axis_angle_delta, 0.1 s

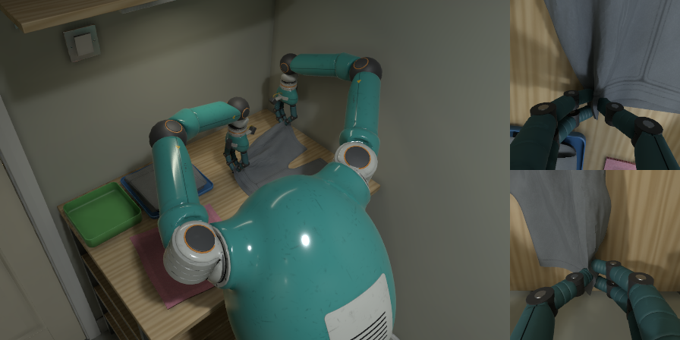R 564 -430 883, -1 0 -100, 99 14 -1, 0, tips 0 -10 145, 12 3 146, -12 4 146. L 476 -152 855, 0 0 -100, -99 -14 0, 1, tips 0 10 146, 12 -9 147, -12 -8 147. Base. Camera -400 468 1820, 58 -46 -67, -59 -80 4

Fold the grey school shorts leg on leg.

right position: -0.9 0.1 1.3; rotation: -0.04 0.00 1.00 1.5; gripper: 0.0; thumb: 0.0 2.3 -1.3; index: 0.0 -1.8 -1.0; middle: 0.0 -1.9 -1.0
left position: -0.6 -0.1 0.7; rotation: 0.01 0.00 1.00 1.5; gripper: 0.0; thumb: 0.0 -2.6 -1.5; index: 0.0 2.0 -1.0; middle: 0.0 2.0 -1.1
base: 0.0 0.0 0.0
